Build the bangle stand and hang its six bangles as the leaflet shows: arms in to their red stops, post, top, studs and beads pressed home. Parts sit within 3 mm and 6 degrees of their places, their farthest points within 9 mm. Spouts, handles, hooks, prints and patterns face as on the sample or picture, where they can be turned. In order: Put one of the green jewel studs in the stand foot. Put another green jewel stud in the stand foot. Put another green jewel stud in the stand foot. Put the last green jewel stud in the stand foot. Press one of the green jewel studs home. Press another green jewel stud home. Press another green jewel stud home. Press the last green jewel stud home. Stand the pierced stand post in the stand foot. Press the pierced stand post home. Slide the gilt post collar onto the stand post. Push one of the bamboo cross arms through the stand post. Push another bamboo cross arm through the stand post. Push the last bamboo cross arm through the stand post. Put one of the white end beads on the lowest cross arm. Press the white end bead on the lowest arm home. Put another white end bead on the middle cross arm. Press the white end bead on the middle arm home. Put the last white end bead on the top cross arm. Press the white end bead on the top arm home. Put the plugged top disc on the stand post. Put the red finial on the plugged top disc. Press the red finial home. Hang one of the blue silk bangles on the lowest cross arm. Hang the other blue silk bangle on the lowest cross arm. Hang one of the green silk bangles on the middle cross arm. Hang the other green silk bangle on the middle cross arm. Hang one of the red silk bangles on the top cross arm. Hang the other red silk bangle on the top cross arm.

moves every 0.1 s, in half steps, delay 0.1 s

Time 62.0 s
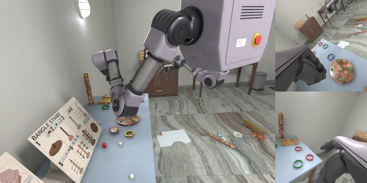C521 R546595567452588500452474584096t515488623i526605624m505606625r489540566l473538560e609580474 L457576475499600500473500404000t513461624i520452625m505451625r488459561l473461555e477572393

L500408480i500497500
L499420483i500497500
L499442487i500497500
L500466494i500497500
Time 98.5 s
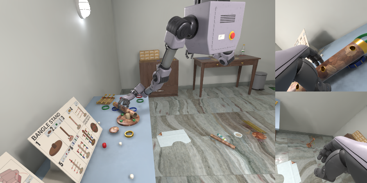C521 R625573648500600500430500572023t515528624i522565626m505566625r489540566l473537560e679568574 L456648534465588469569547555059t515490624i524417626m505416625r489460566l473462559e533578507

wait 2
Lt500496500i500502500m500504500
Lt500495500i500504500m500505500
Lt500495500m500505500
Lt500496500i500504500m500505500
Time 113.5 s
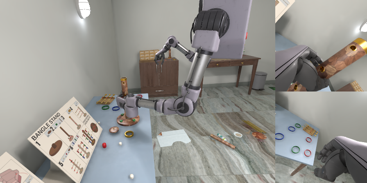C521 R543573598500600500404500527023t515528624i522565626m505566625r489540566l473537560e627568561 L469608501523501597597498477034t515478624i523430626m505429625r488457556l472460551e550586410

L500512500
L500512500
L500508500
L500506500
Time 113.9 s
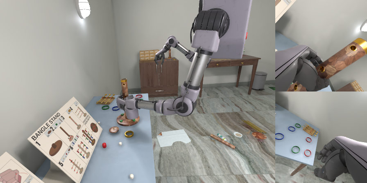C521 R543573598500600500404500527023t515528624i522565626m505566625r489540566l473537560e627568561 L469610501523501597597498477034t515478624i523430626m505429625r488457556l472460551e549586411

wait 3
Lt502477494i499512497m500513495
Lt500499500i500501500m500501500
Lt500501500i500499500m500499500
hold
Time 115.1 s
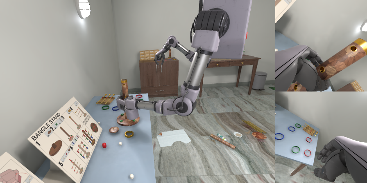C521 R543573598500600500404500527023t515528624i522565626m505566625r489540566l473537560e627568561 L469610501523501597597498477043t515483624i523425626m505424625r488457556l472460551e549586411

Lt500504500i500496500m500496500r500501505l501502506
Lr500501505l500501505
Lt500499500m500501500r500501505
L498500496t500502500i500498500m500499500l500500502
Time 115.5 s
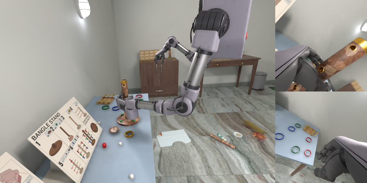C521 R543573598500600500404500527023t515528624i522565626m505566625r489540566l473537560e627568561 L469610501523501597597498477055t515488624i524419626m505418625r489460563l473462558e549586411

L498500490t500502500l500500501
L496500480r500500501
L493500468m500499500
L491500463
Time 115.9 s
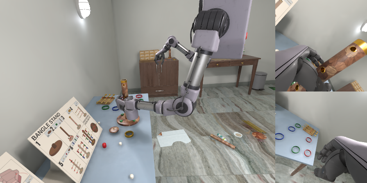C521 R543573598500600500404500527023t515528624i522565626m505566625r489540566l473537560e627568561 L468610498523501597597498477058t515490624i524417626m505417625r489460566l473462559e548585407

L490500461
L492500466
L494500474
L496500486
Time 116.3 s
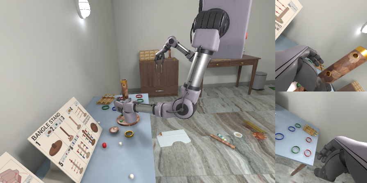C521 R543573598500600500404500527023t515528624i522565626m505566625r489540566l473537560e627568561 L466610491523501597597498477058t515490624i524417626m505417625r489460566l473462559e547585401

hold
L500500500
hold
hold
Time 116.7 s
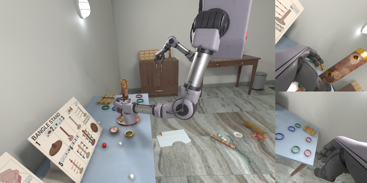C521 R543573598500600500404500527023t515528624i522565626m505566625r489540566l473537560e627568561 L466610490523501597597498477058t515490624i524417626m505417625r489460566l473462559e547585401

L500500500 B499503504
B495511518
B490522536
B485532551
B483537559
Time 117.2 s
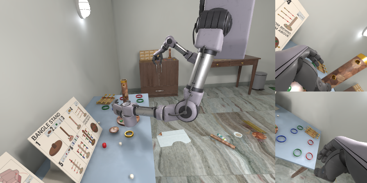C521 R532572587500600500402500520023t515528624i522565626m505566625r489540566l473537560e616568553 L463610473516501599599498484058t515490624i524417626m505417625r489460566l473462559e551585386

B483537560
B485532553
B488524540
B494513521
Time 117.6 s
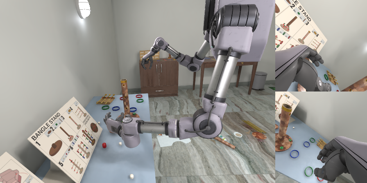C521 R509573555500600500400500504023t515528624i522565626m505566625r489540566l473537560e598568538 L460610431499501600600498501058t515490624i524417626m505417625r489460566l473462559e561585363

hold
hold
hold
hold
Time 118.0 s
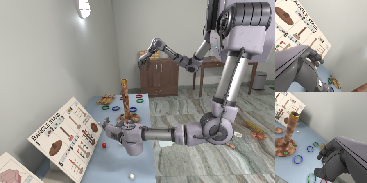C521 R507572551500600500400500501023t515528624i522565626m505566625r489540566l473537560e597568537 L461610427497501600600498503058t515490624i524417626m505417625r489460566l473462559e562585362

hold
hold
R499500498
R491498489500496500500
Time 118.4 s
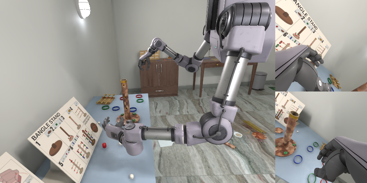C521 R507573551500600500400500501023t515528624i522565626m505566625r489540566l473537560e597568537 L461610427497501600600498503058t515490624i524417626m505417625r489460566l473462559e562585362

R480496474500492500500
R462494451500486500500
R447492431500480500500
R438488420500476500500
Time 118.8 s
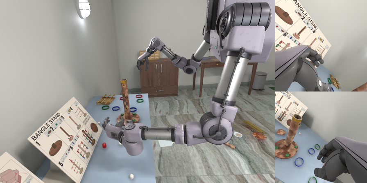C521 R501572543500600500400500494023t515528624i522565626m505566625r489540566l473537560e584572525 L461610427497501600600498503058t515490624i524417626m505417625r489460566l473462559e562585362

R436488416500474500500
R436492414500474500500
R435496413500474500500
R435500413500474500500
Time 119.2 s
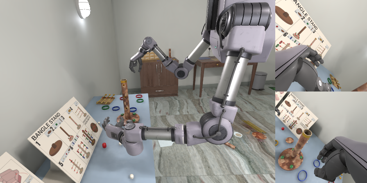C521 R488570525500600500403500475023t515528624i522565626m505566625r489540566l473537560e565571504 L461610427497501600600498503058t515490624i524417626m505417625r489460566l473462559e562585362

R436504416500476500500
R437508418500476500500
R445512426500478500500
R459512444500484500500
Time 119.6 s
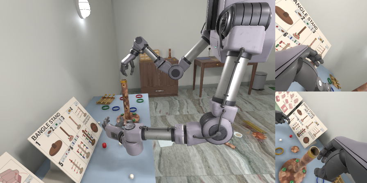C521 R474571507500600500410500457023t515528624i522565626m505566625r489540566l473537560e553565489 L461610426497501600600498503058t515490624i524417626m505417625r489460566l473462559e562585362

R475510467501490502500
R487506486501494502500
R496502495
hold
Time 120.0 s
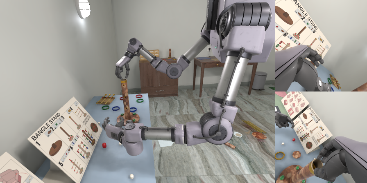C521 R469573501500600500413500451023t515528624i522565626m505566625r489540566l473537560e551564485 L461610426497501600600498503058t515490624i524417626m505417625r489460566l473462559e562585362

hold
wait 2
R501500502
hold
R501500502
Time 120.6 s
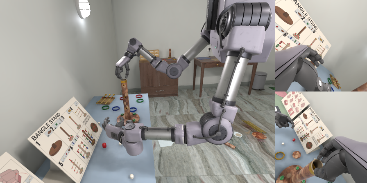C521 R469573501500600500413500451023t515528624i522565626m505566625r489540566l473537560e551564485 L461610426497501600600498503058t515490624i524417626m505417625r489460566l473462559e562585362

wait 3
R500502500
R500506500
R500512500
R503516501
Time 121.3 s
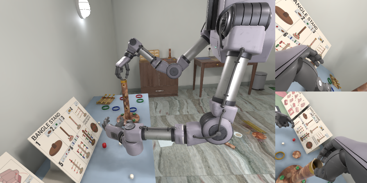C521 R469573501500600500413500451023t515528624i522565626m505566625r489540566l473537560e552564486 L461610426497501600600498503058t515490624i524417626m505417625r489460566l473462559e562585362

R504522500
R508530499
R513538499i500502500
R515544500i500503501m500502501
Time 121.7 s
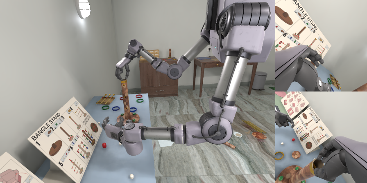C521 R469575501498600499413498451022t515527624i522563624m505564625r489540566l473537560e554565485 L460610426497501600600498503058t515490624i524417626m505417625r489460566l473462559e562584362

R515548500t500501500i500504501
R515552500t501501500i500505502
Rt501508499i500500501m500498500r500500499l500500499
R515550500t502515496i500497499m500494498r500500497l500500497
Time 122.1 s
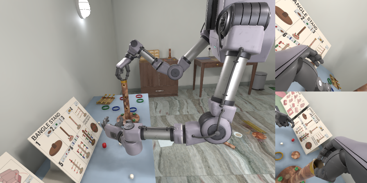C521 R469575501497600500413497451022t515528624i522564624m505565624r489540566l473537559e554566485 L460610427497501600600498503058t515490624i524417626m505417625r489460566l473462559e562584362

R513542499t502522493i499493499m500491497
R509530501r500500497
R504512498t502520494r500500497l500500498
R500496500t502518495i499493499m500501500l500500498
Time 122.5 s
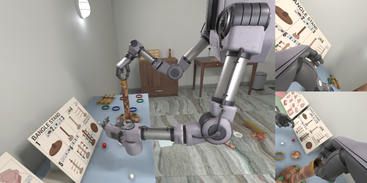C521 R470575501498600499413498451016t515530624i522566624m505556622r489540562l473537556e553565486 L460610427497501600600498503058t515490624i524417626m505417625r489460566l473462559e562585362

R497488499t502512496i500495499m500503501r500500497l500500498
R493484499t500488503i500506502m500509504r500500505l500500504
R496488500
hold
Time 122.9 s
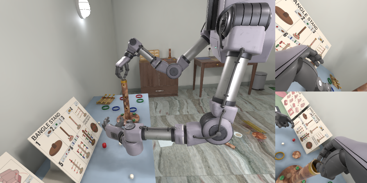C521 R469572501500600500413500451017t516532623i522565625m505564625r489540564l473537558e551564486 L460610426497501600600498503058t515490624i524417626m505417625r489460566l473462559e562585361

hold
Rm500501500
hold
Lt500502500i501496500m500505499
Lt500509501i501489501m500518490
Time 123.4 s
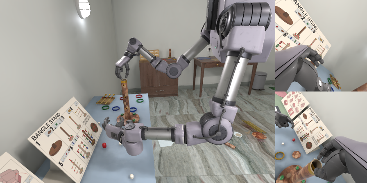C521 R469572501500600500413500451024t515527624i522566625m505566625r489540566l473537559e551563486 L461610426497501600600498503058t515490624i524416626m505418625r489460566l473462559e562585362

Lt500517500i502483500m500536470
Lt500519499i502483499m500531460
Lt500514498i501489498m500519462
Lm500506478
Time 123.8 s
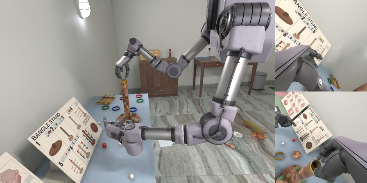C521 R469572501500600500413500451024t515527624i522566625m505566625r489540566l473537559e551563486 L461610426497501600600498503070t515510624i526396625m505454584r489460566l473462559e562585362

hold
Lm500501497
Lt500494502i500502501
L501504502496502502500t500490501i499505501m500500499
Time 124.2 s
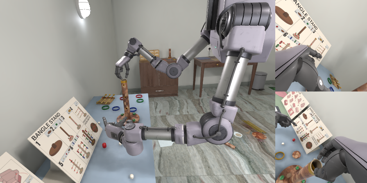C521 R469572501500600500413500451024t515527624i522566625m505566625r489540566l473537559e551563486 L461610426497501600600498503071t515511623i526395625m505457575r489460566l473462559e562585362

L500510506492506501500t500490501i499508501
L501516513486512504500t500495500i499510500
L503522518479516507500t500496500i500505500
L504528520475518508500t500496500i500504500
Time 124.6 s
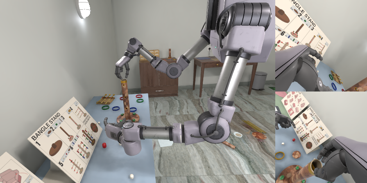C521 R469572501500600500413500451024t515527624i522566625m505566625r489540566l473537559e551563486 L461614429504511599600501495056t515502624i525406626m505457574r489460566l473462559e559584364

L505530522473520507500t500495501i500504501
L505530522473520507500t500481500i498519500m500500498r500500498l500500499
L504530524471520508500t500499500i500502500m500499500r500501500l500500501
L504530524471520508500t500491500i499508500m500500499r500500499l500500499
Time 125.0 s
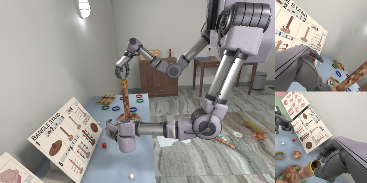C521 R469572501500600500413500451024t515527624i522566625m505566625r489540566l473537559e551563486 L463621433518531593598504480037t515489625i524418626m505456573r489460565l473462559e554584369

L504530524473520507500t500509499i501491499m500500501r500500501l500500501
L506530524473520507500
L506530524473520507500
L506530524472520510500i500498500
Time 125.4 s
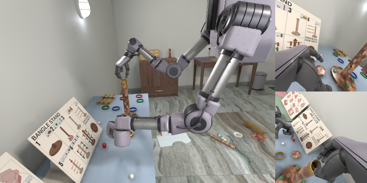C521 R469572501500600500413500451024t515527624i522566625m505566625r489540566l473537559e551563486 L464628438528550582594504465049t515497624i524410625m505456574r489460566l473462560e550582376

L504532524472520510500
L506532526471520508500
L507530527473520507500
L506530526473522507500
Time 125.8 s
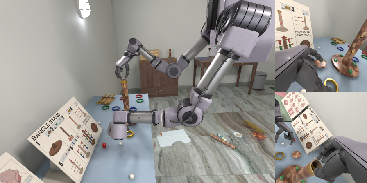C521 R469572501500600500413500451024t515527624i522566625m505566625r489540566l473537559e551563486 L466636443536567565587501451050t515498624i524410626m505456574r489460566l473462560e545580385

L505530526473520507500
L504528524473518507500
L506528524475518508500
L504520516483514505500
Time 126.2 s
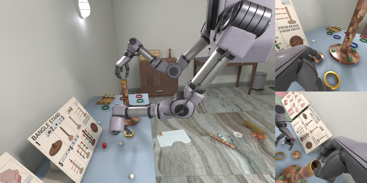C521 R469572501500600500413500451024t515527624i522566625m505566625r489540566l473537559e551563486 L467643447540580545579495439050t515498624i524410626m505456574r489460566l473462560e540576394

L504512509488508503500
L502506504
hold
hold
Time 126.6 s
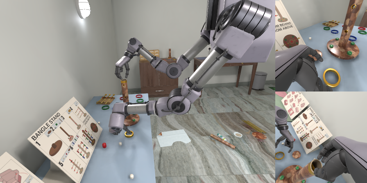C521 R469572501500600500413500451024t515527624i522566625m505566625r489540566l473537559e551563486 L468645449540583539577492437050t515498624i524410626m505456574r489460566l473462560e539574397

hold
L503506503
L507514506
L510524509
L514530512
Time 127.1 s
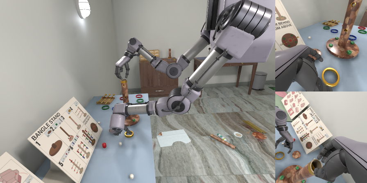C521 R469572501500600500413500451024t515527624i522566625m505566625r489540566l473537559e551563486 L469647450540583539577492437050t515498624i524410626m505456574r489460566l473462560e539574397

L516532513
L514528512
L510522509
L508516508t500497500i500502500
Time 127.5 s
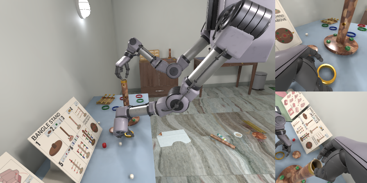C521 R469572501500600500413500451024t515527624i522566625m505566625r489540566l473537559e551563486 L472653452540583539577492436050t515498624i524410626m505456574r489460566l473462560e538573399

L504512505t500494500i500505500
L503508503
Lt500495500i500505500
Lt500495500i500505500
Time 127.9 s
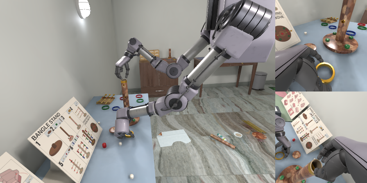C521 R469572501500600500413500451024t515527624i522566625m505566625r489540566l473537559e551563486 L473655453540583539577493437041t515491624i524415626m505456574r489460566l473462560e537572400

Li500505500
Lt500496500i500505500
Lt500497500i500505500
Lt500497500i500505500
Lt500500501i500502500
L502502499t500495500i499506499m500500498r500500499l500500498
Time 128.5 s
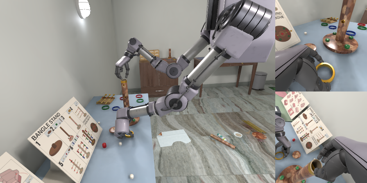C521 R469572501500600500413500451024t515527624i522566625m505566625r489540566l473537559e551563486 L473655453540583539577493437036t515488624i524419626m505456574r489460566l473462560e537572400

Lt500490499i499510499m500500497r500500497
Li499511499m500500497l500500497
Lt501488499i499512499m500500497r500500497
Li499513499m500500497r500500497l500500498
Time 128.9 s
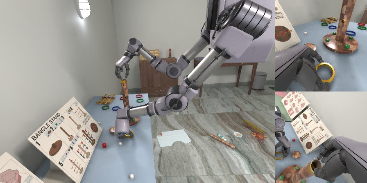C521 R469572501500600500413500451024t515527624i522566625m505566625r489540566l473537559e551563486 L473655453540583539577493437034t515487624i523420626m505456571r489460563l473462557e538572399

R505496502 L502500499m500500497l500500498
R516488506 L502494499t501488499m500500497r500500497l500500498
R532480519 L500480496500498500500
R551472533 L500460489500494500500m500500497r500499497l500499498
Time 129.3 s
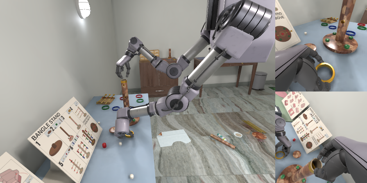C521 R472570503500600500413500451024t515527624i522566625m505566625r489540566l473537559e552564487 L473653452540583539577493437034t514487624i523421626m505456567r489460559l473462555e540574399

R563476547 L498438479500488500500
R571490559 L499422466500480500500t502488499i499512498m500500497r500499498l500499498
R574500567 L495412457500476500500
R574502567 L496410454499476498500t503488499m500499498r500499499l500499498
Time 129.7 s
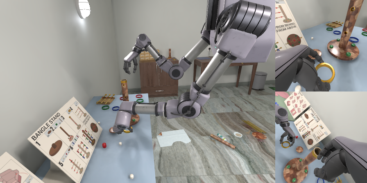C521 R487567515500600500413500451024t515527624i522566625m505566625r489540566l473537559e562570502 L472638446534583544585493448034t514487624i523421626m505456564r488459557l473461552e553581395

R575494564 L494408455499476498500
R572478558 L494410455502476499500
R572462552 L496408454502476499500
R565452540 L496410454499476498500
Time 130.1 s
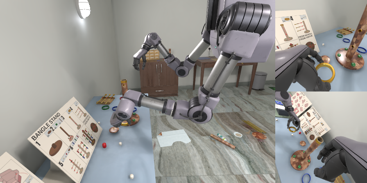C521 R503562527500600501413500451024t515527624i522566625m505566625r489540566l473537559e579570526 L471618436526583550593493464034t515487624i523421626m505455563r488458556l472460551e561584391

R554454529 L493408453499476498500
R536466519 L493408453500476500500
R517482510 L494410455500476500500
L494410455499476498500
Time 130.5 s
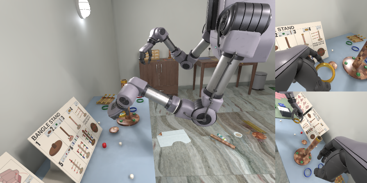C521 R511555532500600500413500451024t515527624i522566625m505566625r489540566l473537559e590562542 L470599426516583553598492482034t515487624i523421626m505455563r488458556l472460551e562585388

R500498500 L494408455499478498500
L496406454500476500500
R500500500 L496410454500476500500
L495418458499478498500
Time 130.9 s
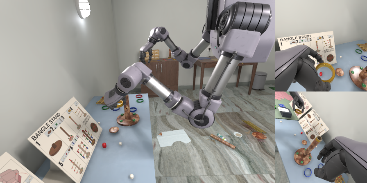C521 R511555532500600500413500451024t515527624i522566625m505566625r489540566l473537559e590562542 L468579417507583555600492500034t515487624i523421626m505455563r488458556l472460551e557584384

L494430466499482498500
L497452477500488500500
L499474487500494500500
L500490496
